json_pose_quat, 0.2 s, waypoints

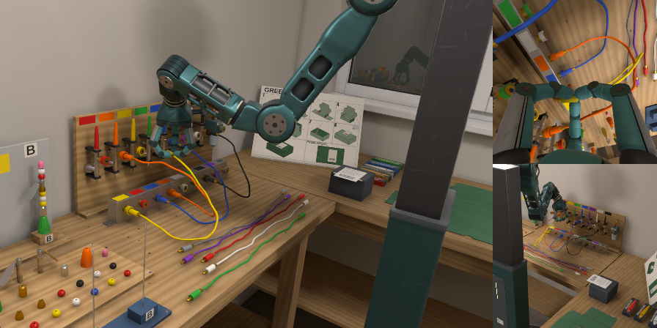R 502 76 1016, -2 0 -100, -54 84 1, 9, tips 0 -12 135, 8 5 136, -15 9 137. Base. Camera -167 1000 1403, 42 -85 -32, -88 -47 10
{"arm": {"position": [0.502, 0.076, 1.016], "rotation": [0.012, 0.283, -0.959, -0.002], "gripper": 0.009, "thumb": [0.000, -0.012, 0.135], "index": [0.008, 0.005, 0.136], "middle": [-0.015, 0.009, 0.137]}, "base": [0.000, 0.000, 0.000]}

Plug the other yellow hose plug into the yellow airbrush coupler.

{"arm": {"position": [0.530, 0.087, 1.009], "rotation": [0.010, 0.353, -0.936, -0.005], "gripper": 0.000, "thumb": [0.000, -0.005, 0.130], "index": [-0.002, -0.001, 0.127], "middle": [0.002, -0.001, 0.126]}}
